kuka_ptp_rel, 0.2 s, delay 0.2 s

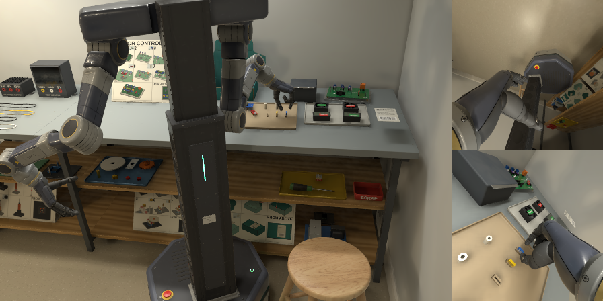R joints 34 -17 5 124 -36 -87 56, 193 -454 847, -7 -8 -99, -18 -98 9, 11, tips 15 28 124, 15 66 126, 6 43 74, -10 41 66, -21 39 60. L joints -36 -52 76 69 67 -100 56, 25 426 748, 26 -89 -38, 48 -23 85, 96, tips 15 12 123, 21 -106 124, 4 -106 125, -13 -107 122, -28 -104 102. Torso joints 598. Base. Camera -1228 220 1545, 83 -24 -50, -30 -95 -6

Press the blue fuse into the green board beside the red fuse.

R: PTP_REL {A1 1.36, A2 -0.53, A3 0.17, A4 0.48, A5 1.70, A6 0.39, A7 4.92}
R: GRIP(10.8)
